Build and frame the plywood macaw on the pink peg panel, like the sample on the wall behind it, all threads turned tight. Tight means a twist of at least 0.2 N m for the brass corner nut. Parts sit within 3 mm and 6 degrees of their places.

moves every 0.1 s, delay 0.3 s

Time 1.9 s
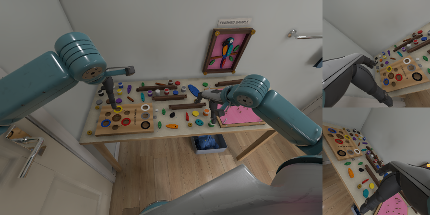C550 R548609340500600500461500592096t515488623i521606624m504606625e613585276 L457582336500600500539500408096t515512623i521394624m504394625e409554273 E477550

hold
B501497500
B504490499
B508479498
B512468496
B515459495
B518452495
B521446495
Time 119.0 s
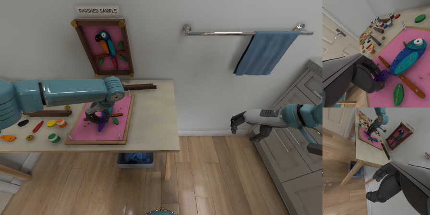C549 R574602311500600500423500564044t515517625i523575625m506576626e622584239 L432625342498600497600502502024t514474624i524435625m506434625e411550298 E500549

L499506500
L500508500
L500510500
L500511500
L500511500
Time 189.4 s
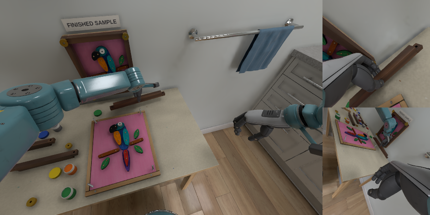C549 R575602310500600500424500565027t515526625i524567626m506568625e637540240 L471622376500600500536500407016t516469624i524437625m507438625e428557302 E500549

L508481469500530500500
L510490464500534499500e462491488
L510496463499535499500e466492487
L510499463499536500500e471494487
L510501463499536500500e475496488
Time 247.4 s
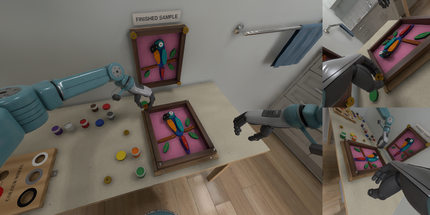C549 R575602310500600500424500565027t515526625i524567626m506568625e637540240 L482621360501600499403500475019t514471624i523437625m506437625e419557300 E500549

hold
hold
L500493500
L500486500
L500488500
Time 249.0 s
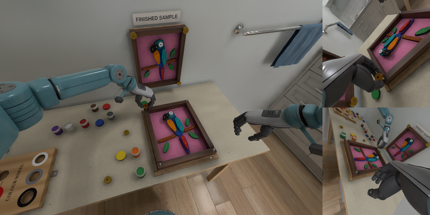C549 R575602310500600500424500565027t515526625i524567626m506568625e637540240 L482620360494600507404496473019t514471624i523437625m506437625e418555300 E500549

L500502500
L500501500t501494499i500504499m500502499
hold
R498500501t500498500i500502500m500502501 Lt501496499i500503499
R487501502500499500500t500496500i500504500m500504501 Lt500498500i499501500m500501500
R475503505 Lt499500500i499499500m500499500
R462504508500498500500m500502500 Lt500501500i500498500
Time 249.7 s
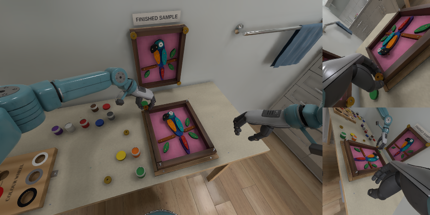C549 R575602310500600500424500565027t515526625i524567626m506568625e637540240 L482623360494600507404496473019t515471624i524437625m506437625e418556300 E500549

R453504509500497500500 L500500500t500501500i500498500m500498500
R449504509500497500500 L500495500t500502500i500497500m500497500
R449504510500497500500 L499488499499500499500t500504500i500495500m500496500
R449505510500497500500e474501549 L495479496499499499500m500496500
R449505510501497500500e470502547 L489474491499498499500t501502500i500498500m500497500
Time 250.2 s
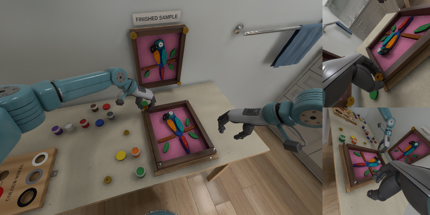C549 R560604313500600500422500562034t515522625i524571626m506571626e633540254 L482623360494600506404496473022t514472624i524435625m506436625e418556300 E500549

R449504509501497500500e467504544 L479478481499495499500e465481489
R449505509500497501500e464507540 L470485471498493499500
R449505509500497501500e461507537 L465489466498492498500
R449504509501497500500 L465491466499492498500m500499500
R449505510501497500500 L465493466499492499500
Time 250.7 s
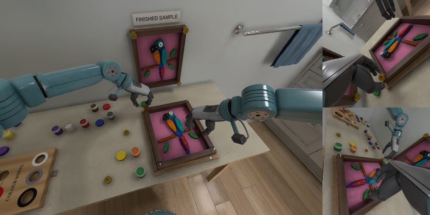C549 R533606318500600500418500558034t515522625i524571626m506571626e619542279 L478613356495600505405497470030t515476624i524430625m506431625e409550297 E500549

R449505510500497501500 L465493466498492499500
R450505510500497500500 L465493466498491498500
R450504510501497500500e452504519 L465493466499491498500
R449505509501497500500e451503516 L465493466499492499500
R449505509500497501500e451505512 L465493466498492499500
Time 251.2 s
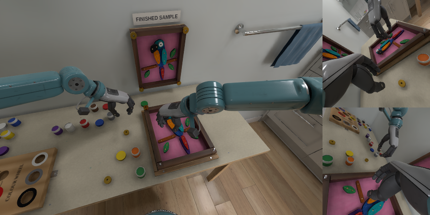C549 R506609323500600500415500553034t515522625i524571626m506571626e597546296 L459608338497600503410499456031t515476624i524430625m507430625e386545281 E500549

R450506509500497501500e451507508 L465493466498492499500
R450507510e450507504 L466493466499492499500
R453513509501498500500 L470494470500493500500
R458520508501497500500 L475495476499495500500
R472524506e469522493 L486497486499497500500
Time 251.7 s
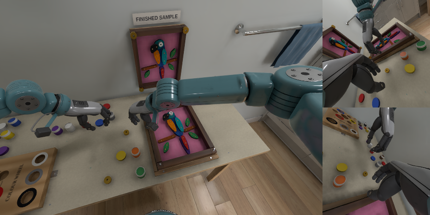C549 R479612328500600499413500548034t515522625i524571626m506571626e570548304 L441605320500600501418500442031t515476624i524430625m507430625e371542257 E500549

R486523504e484524493
R496514502e495516495
R500506501 L500500501
hold
hold
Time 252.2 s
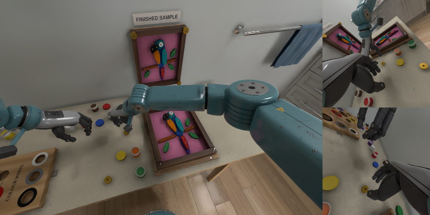C549 R461621332500600500411500546034t515522625i524571626m506571626e551557302 L431602310500600501423501436031t515476624i524430625m507430625e367540241 E500549

hold
hold
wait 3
R500508501e499509497
R500517501e498519494
R500521500e497524492
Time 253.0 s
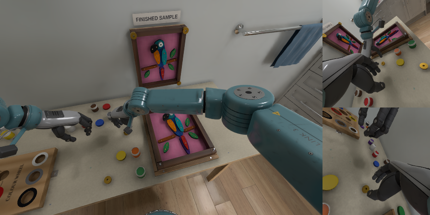C549 R461623332500600500411500546034t515522625i524571626m506571626e550559302 L430603310500600500423500436031t515476624i524430625m507430625e367541241 E500549

R500520500e497522491
R500517500e497515493
R500513500
R500509500
R500506500
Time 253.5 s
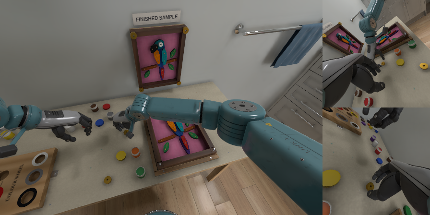C549 R461631332500600500411500546034t515522625i524571626m506571626e549567299 L430603310500600500423500436031t515476624i524430625m507430625e367541241 E500549

hold
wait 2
Rt500507500i500494500m500494500
hold
Rt500507500i500494500m500494500
Rt500503499i500498499m500498499
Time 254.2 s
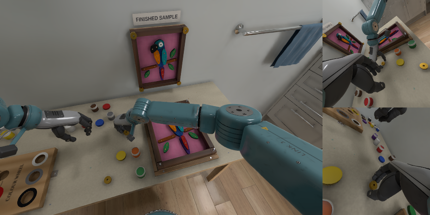C549 R461635332500600500411500546034t515522625i524571626m506571626e548570297 L430603310500600500423500436031t515476624i524430625m507430625e367541241 E500549

Rt501507498i500496499m500497499
Rt501510497i499495499m500495498
R500499500t501511497i499494499
R500497500m500495498
R500494500
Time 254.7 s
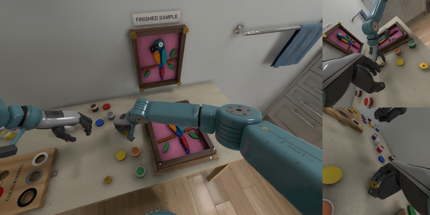C549 R461635332500600500411500546021t515529624i524565625m506565625e548570297 L430603310500600500423500436031t515476624i524430625m507430625e367540241 E500549

R500490500t500507498i500496498
R500484501t500506499i500497499m499497499
R500478500
R500480500
R499489500m500497499
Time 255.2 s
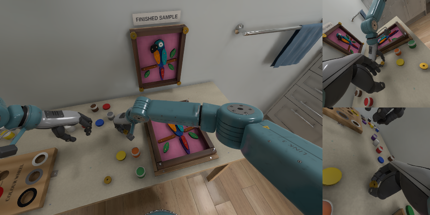C549 R461633332500600500411500546019t515530624i524564625m507564625e549569298 L430603310500600500423500436031t515476624i524430625m507430625e367540241 E500549

hold
hold
hold
R504487499500499500500
R510474497
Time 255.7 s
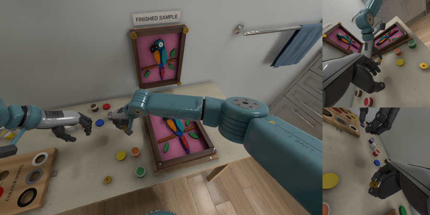C549 R461625332500600500411500546019t515530624i524564625m506564625e550566299 L430603310500600500423500436031t515476624i524430625m507430625e367540241 E500549

R525471494499498500500
R539477489499497500500e545487506
R550485487500497500500e554490502
R554494486500497500500t501508498i499496499m500496499e556495496
R554499486499496500500t501509498i499495499
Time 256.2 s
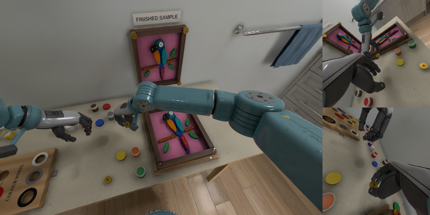C549 R468616330500600500410500544019t515530624i524564625m506564625e557562301 L430603310500600500423500436031t515476624i524430625m507430625e367541241 E500549

R554501485499496500500t501510497
R554501485499496500500m500495498
R554501485499496500500i499494498
R554500486499497499500
R555501486499497499500e546489472
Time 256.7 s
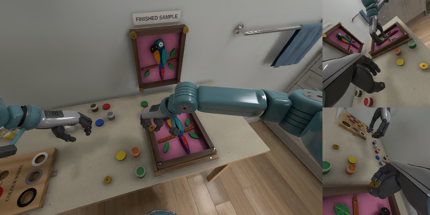C549 R495613323499600500408499538019t515531624i524564625m506564625e586559298 L430602310500600500423500436031t515476624i524430625m507430625e367540241 E500549

R554501485499496500500e544487469
R554500485499496500500
R554500486499496500500
R553501486499496500500
R552503486499497500500
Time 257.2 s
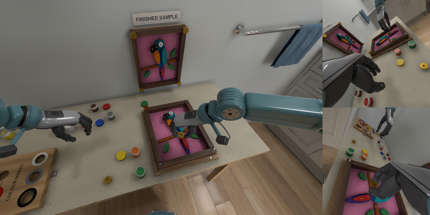C549 R524613315499600500405499532018t515530624i524563625m506564625e611555284 L430602310500600500423500436031t515476624i524430625m507430625e366540241 E500549

R549505487500497499500
R536510491
R521514495500498499500t500507498i500497499m500497499
R510512498
R503507499
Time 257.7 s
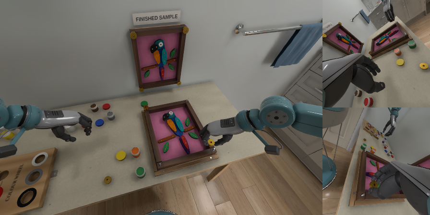C549 R551615308499600500404499526018t515530624i524563625m506564625e629550263 L430602310500600500423500436031t515476624i524430625m507430625e366540241 E500549

hold
hold
hold
R499501499500501501500
R499502499
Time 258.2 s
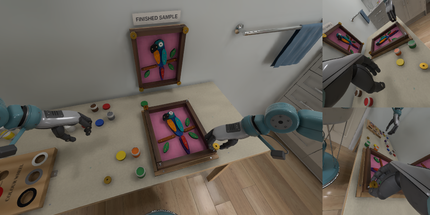C549 R554619307500600499403500525019t514530624i524563625m507564625e630551259 L430602310500600500423500436031t515476624i524430625m507430625e367540241 E500549

R499504499
R499505500501500500500
R500508500
R500509500
hold
hold
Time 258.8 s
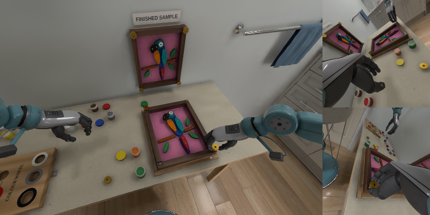C549 R554620307499600500403499526019t514530624i524563625m507564625e630551259 L430602310500600500423500436031t515476624i524430625m507430625e367540241 E500549

R500501500t502509498i499496499m500496499
Rt502510498
Rt501508498i499497499
Rt500503500i500499500m500499500
Rt499499500i500501500m500501500
Rt500498500i500501500m500502500
Rt500498500i500502500m500502500
Rt500498500i500503500m500503500
Rt500497500i500504500m500503500
Rt500497500m500503500
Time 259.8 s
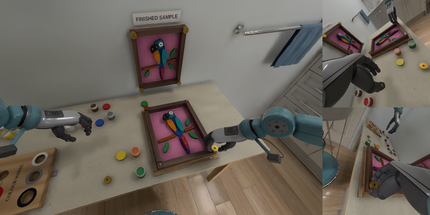C549 R554623307499600500403499526022t515528624i524564625m507565625e630552259 L430602310500600500423500436031t515476624i524430625m507430625e367540241 E500549

Ri500502500
Ri500502500
R500499500
R500493500
R498487500
R491481498
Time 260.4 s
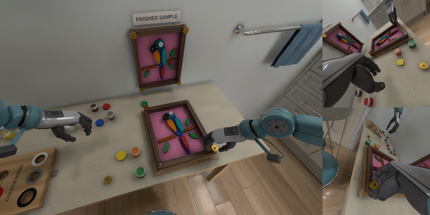C549 R554623307499600500403499526030t514525624i524569625m507569625e630552259 L430602310500600500423500436031t515476624i524430625m507430625e366540241 E500549

R481478495500498500500e497493509
R466483492500497500500
R455492489500496500500t501499500
R450498488500495500500
R449499488500495500500
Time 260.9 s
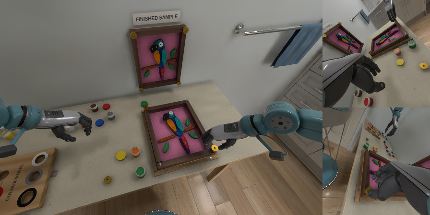C549 R550615306499600500403499525030t514525624i524570625m507569625e630550260 L430602310500600500423500436031t515476624i524430625m507430625e366540241 E500549

R449499488500496500500
R449499488500496500500e465511536
R449500487500496500500
R450500487500496500500
R450500488500495501500
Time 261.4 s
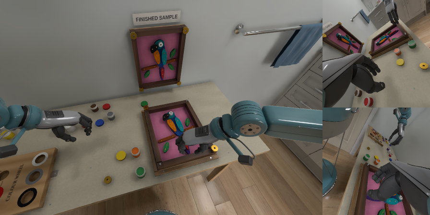C549 R525613300500600500401500517031t515524624i524570625m507569625e617556278 L430603310500600500423500436031t515476624i524430625m507430625e367541241 E500549

R450500488500495501500
R449500488500496500500
R449499488500496500500e448506518
R449499488500495500500e448504515
R450500488500495500500e448504510
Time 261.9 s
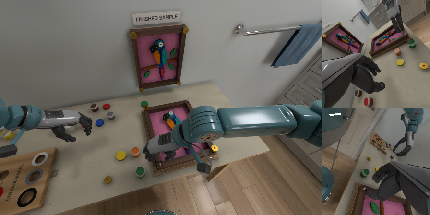C549 R498613293499600500400499509031t515524624i524570625m507569625e594562294 L430602310500600500423500436031t515476624i524430625m507430625e367540241 E500549

R450501487500496501500e448504505
R450503487500496501500
R452509488500496500500
R457515490500496500500e458520488
R471520493501497501500e473524486
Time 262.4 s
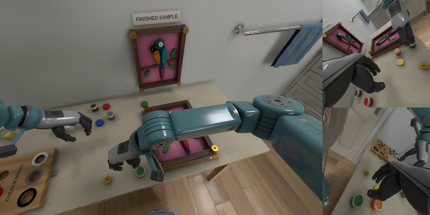C549 R471613287500600499400500501031t515524624i524570625m507569625e566565300 L430602310500600500423500436031t515476624i524430625m507430625e367540241 E500549

R486521496
R495514499
hold
R500501500
hold
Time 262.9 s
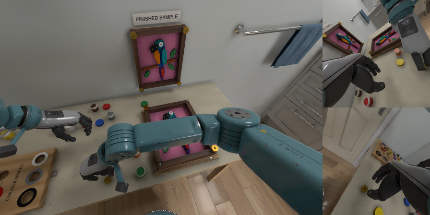C549 R453621282500600500400500495031t515524624i524570625m507569625e548572296 L430602310500600500423500436031t515476624i524430625m507430625e367540241 E500549

R501502500t500499500i500502500m500502500
R500509499e501510494
R500517499e501519489
R500521499t500499500e501518489
R500521500e501513492
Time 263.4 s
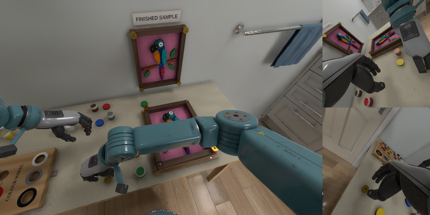C549 R452623282500600500400500495032t515524624i524570625m507570625e548573295 L430602310500600500423500436031t515476624i524430625m507430625e366540241 E500549

R500517500e500510493
R501513500e500511493
R500508500e500510493
R500505500e500509494
Re500505496
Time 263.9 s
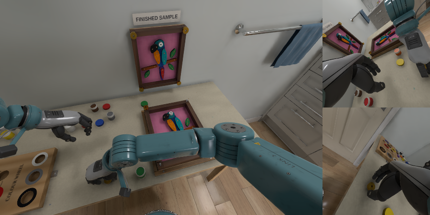C549 R452632282500600500400500495034t515523624i524572625m507571625e548581291 L430603310500600500423500436031t515476624i524430625m507430625e367540241 E500549

hold
hold
R500501500
Rt500503500i500498500m500497500
Rt500505500i500493500m500495500
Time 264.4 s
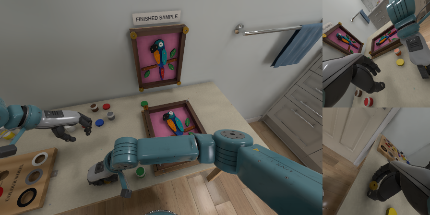C549 R452635282500600500400500495034t515522624i524572625m507571625e548585288 L430602310500600500423500436031t515476624i524430625m507430625e367540241 E500549

Ri500491500
Rt500505500i500496500m500495500
Rt500505500i500496500m500495500
Rt500505500
Rt500503499i499499500m499499499
Rt500507498i499498499m499498498
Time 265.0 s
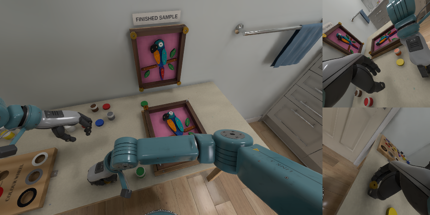C549 R452635282500600500400500495023t515527625i524564625m507565625e548585288 L430602310500600500423500436031t515476624i524430625m507430625e366540241 E500549

Rt501510497i499497499m499496498
R500498500i500496499
R500496500t500507498
R500492501t500505499i500497499
R500487500
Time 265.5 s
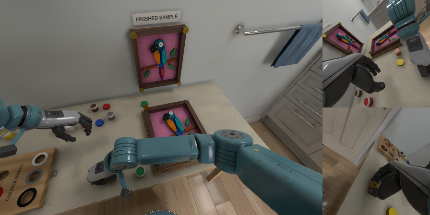C549 R452635282500600500400500495018t515530624i524563625m506564625e548585288 L430602310500600500423500436031t515476624i524430625m507430625e367540241 E500549

R500480500
R500477500i499498500
R500484500
hold
hold
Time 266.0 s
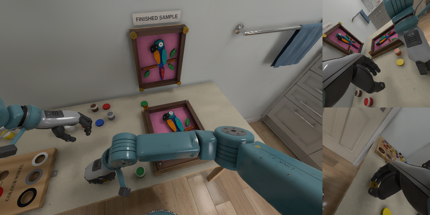C549 R452628282500600500400500495018t515530624i524562625m506564625e548583290 L430602310500600500423500436031t515476624i524430625m507430625e367540241 E500549

hold
R501488502
R505476506500501500500
R515472517500504500500e514482514
R525476528500507500500e525481515
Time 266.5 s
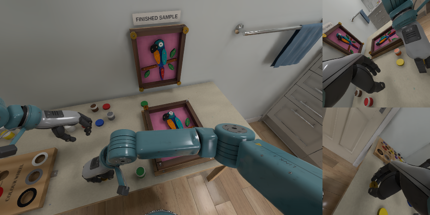C549 R452625282500600500400500495019t515530624i523562625m506564625e548581291 L430602310500600500423500436031t515476624i524430625m507430625e367540241 E500549

R532484535499509499500
R534492538499510500500
R535498539500510500500t499506498m501497499
R535500539500510500500
R535500540500510499500
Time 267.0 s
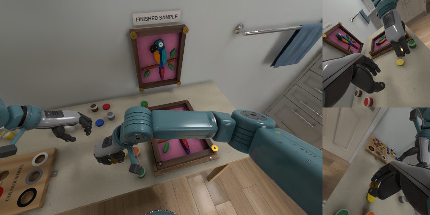C549 R464614294500600499400500506019t515530624i523562625m506564625e557574296 L430602310500600500423500436031t515476624i524430625m507430625e366540241 E500549

R535500540500510499500
R535500539500510500500
R535500539500510500500
R535501539500511500500
R534500539500511500500
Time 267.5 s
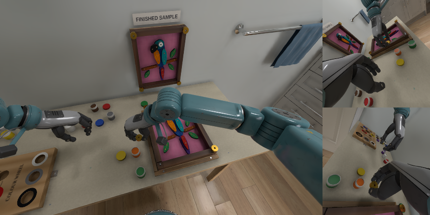C549 R482613315500600499403500524019t514530624i523562625m507564625e575572296 L430602310500600500423500436031t515476624i524430625m507430625e367540241 E500549

R535500539500510499500e518491498
R535500540500510499500e515490499
R535500539500510500500
R534500539501510500500
R534500539501510500500
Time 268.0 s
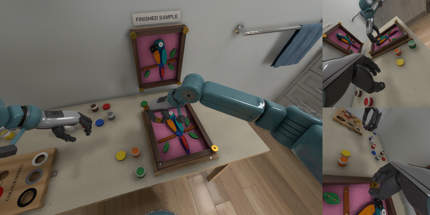C549 R501613336500600499409500542019t514530624i523562625m507564625e586569295 L430602310500600500423500436031t515476624i524430625m507430625e366540241 E500549

R535500539500510500500
R535500539500510500500
R535500539500510500500t501507499i500496499m499496499
R534502538500510500500t501508499
R531505535501510500500t501508498m500495498
